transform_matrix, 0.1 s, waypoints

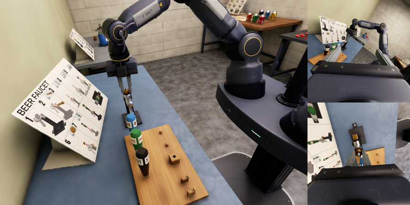R 561 -249 982, 0 -1 -100, -98 18 0, 20. L 321 232 1192, 32 -95 -7, -84 -31 44, 110. Base. Camera 610 324 1320, -21 -78 -59, -95 31 -7
right matrix: -0.182 -0.983 0.000 0.561 -0.983 0.182 -0.006 -0.249 0.006 -0.001 -1.000 0.982; gripper: 0.020
left matrix: 0.436 -0.842 0.317 0.321 0.080 -0.315 -0.946 0.232 0.896 0.438 -0.070 1.192; gripper: 0.110
base: 0.000 0.000 0.000

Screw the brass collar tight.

right matrix: -0.584 -0.812 -0.001 0.561 -0.812 0.584 0.002 -0.249 -0.001 0.002 -1.000 0.983; gripper: 0.028
left matrix: 0.435 -0.843 0.317 0.321 0.080 -0.315 -0.946 0.233 0.897 0.437 -0.070 1.191
base: 0.001 0.000 0.001
